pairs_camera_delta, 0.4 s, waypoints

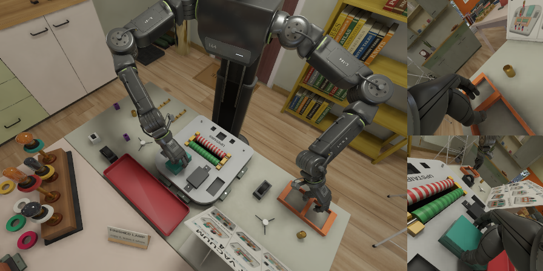R -99 96 818, -5 58 81, 77 54 -34, 49, tips 13 8 104, 20 69 105, 5 69 105, -9 36 47, -18 35 43. L 397 253 763, -4 57 82, -72 -59 37, 32, tips 13 -17 104, 20 -61 105, 5 -61 105, -8 -34 56, -18 -33 50. Base. Camera 813, 4 -57 -82

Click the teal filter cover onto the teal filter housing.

R: position x=-1 y=+0 z=-1 rotation rx=+0.0 ry=+0.3 rz=-0.1 grip=-15 thumb thumb_x=+3 thumb_y=+43 thumb_z=-14 index index_x=-2 index_y=-21 index_z=-4 middle middle_x=+0 middle_y=-22 middle_z=-7 ring ring_x=+0 ring_y=+0 ring_z=+0 little little_x=+0 little_y=+0 little_z=+0 | L: position x=+5 y=+2 z=+10 grip=-1 thumb thumb_x=+0 thumb_y=+1 thumb_z=+0 index index_x=+0 index_y=+1 index_z=+0 middle middle_x=+0 middle_y=+0 middle_z=+0 ring ring_x=+0 ring_y=+0 ring_z=+1 little little_x=+0 little_y=+0 little_z=+0 | base forward=+0 left=+0 turn_left=+0.0
